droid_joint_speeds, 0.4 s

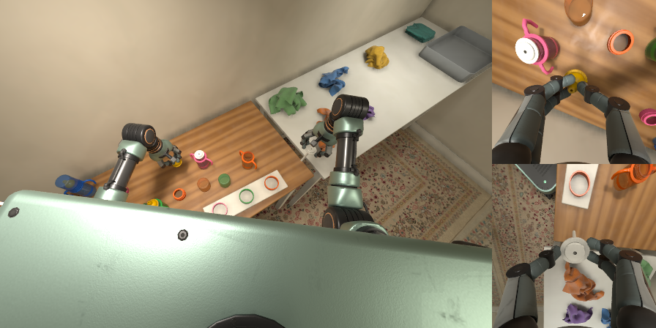R joints 17 -1 93 6 -110 -48, 502 -200 234, 0 13 -99, 64 76 9, 36, tips 0 -27 145, 12 27 146, -12 27 146. L joints -4 26 97 30 -85 -29, 429 355 150, 13 -8 -99, -84 52 -16, 4, tips 0 13 145, 12 -6 146, -12 -11 147. Torso joints 930. Base. Camera 113 9 874, 42 5 -91, 12 -99 0

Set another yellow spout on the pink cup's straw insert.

[-0.01, -0.01, 0.01, -0.01, 0.00, 0.00, 0.83, 0.000, 0.000, 0.000, 0.000, 0.000, 0.000, 0.000, 0.000, 0.000, 0.37, -0.55, -0.04, -0.53, -0.35, -0.20, 1.00, 0.000, 0.005, 0.004, 0.000, -0.003, 0.003, 0.000, -0.004, 0.001, 0.000, 0.000, 0.000, 0.000]
